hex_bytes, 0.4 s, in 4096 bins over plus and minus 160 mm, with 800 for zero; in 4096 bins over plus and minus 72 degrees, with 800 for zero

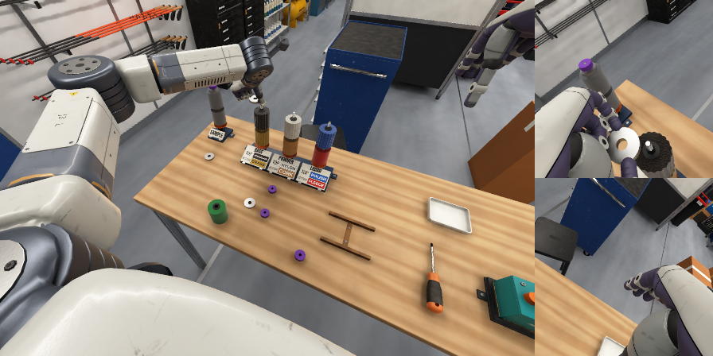R 361 190 373, 0 100 0, 43 0 90, 96, tips 15 -12 123, 21 106 124, 4 106 125, -13 107 122, -28 104 102. L -39 390 647, 24 95 20, 65 0 -76, 20, tips 17 -22 107, 17 -70 108, 6 -45 62, -10 -43 56, -22 -42 51. Base. Head 25 51. Camera 645, 0 78 63, 100 0 0

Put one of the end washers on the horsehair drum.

80080080080080080000080080080080080080080080080080080080080080080083A803830800800800F3F800800800800800800800800800800800800800800800800800800800800
